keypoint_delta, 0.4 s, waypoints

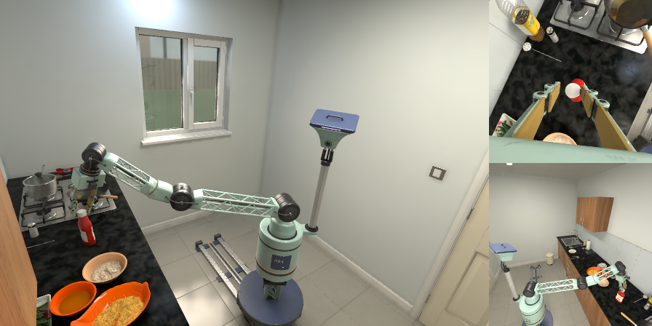R -782 806 1130, -34 94 0, 59 21 78, 58. Base. Camera 1023, 3 39 92, 100 -8 0

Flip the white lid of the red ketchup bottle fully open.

R500499500516506520482495477 B500500500
